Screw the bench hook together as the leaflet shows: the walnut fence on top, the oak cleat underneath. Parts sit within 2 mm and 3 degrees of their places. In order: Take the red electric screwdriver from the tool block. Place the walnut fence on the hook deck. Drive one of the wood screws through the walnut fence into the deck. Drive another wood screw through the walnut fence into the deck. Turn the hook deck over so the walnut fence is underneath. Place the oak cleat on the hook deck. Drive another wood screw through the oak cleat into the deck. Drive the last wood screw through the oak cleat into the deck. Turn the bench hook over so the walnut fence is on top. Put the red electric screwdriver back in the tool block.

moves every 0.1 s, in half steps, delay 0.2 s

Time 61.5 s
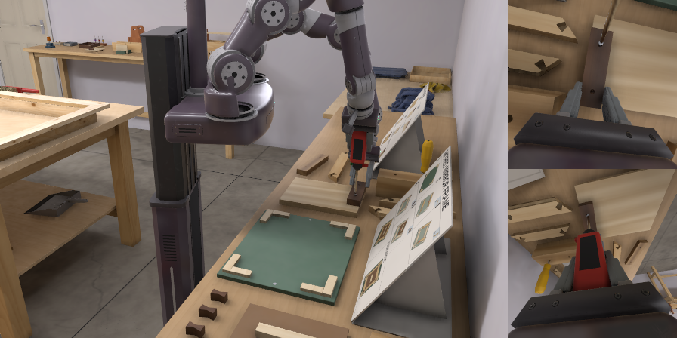C523 R577617561515592537407501536046e543500534 L584656578483589458407500537039e568541606

hold
R500512500
R500512500
hold
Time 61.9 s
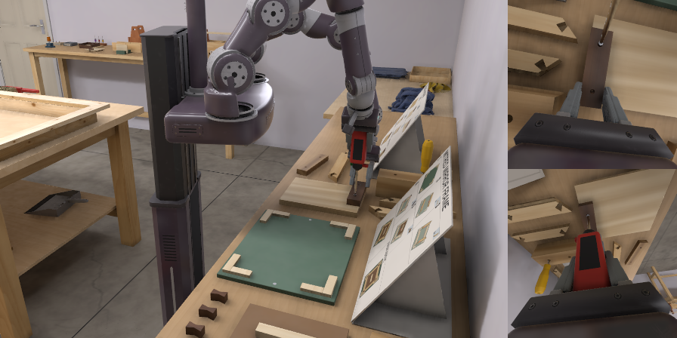C523 R577617561515592537407501536046e543500534 L584656578483589458407500537039e568541606

R498514499
hold
hold
R500514500
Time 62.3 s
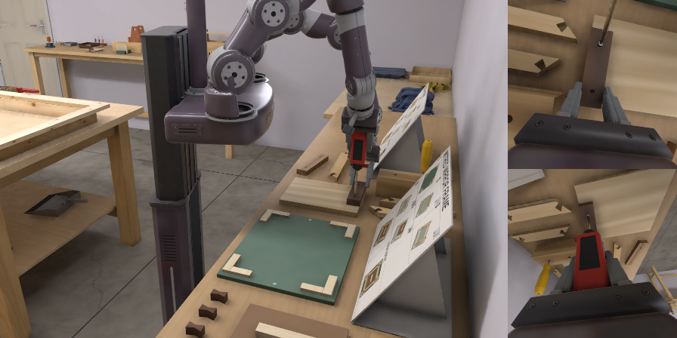C523 R577617561515592537407501536046e543500534 L584656578483589458407500537039e568541606

hold
hold
hold
hold
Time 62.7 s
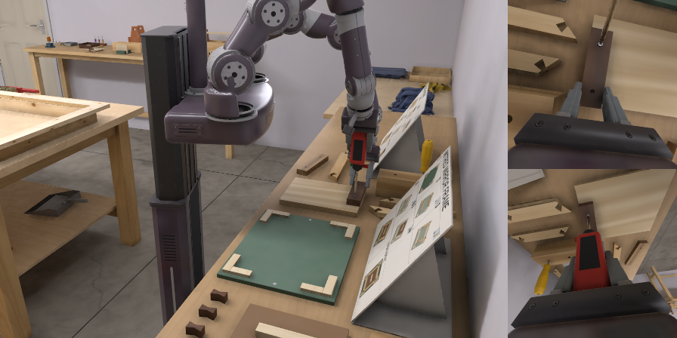C523 R577618561515592537407501536046e544500534 L584656578483589458407500537039e568541606

hold
hold
hold
hold
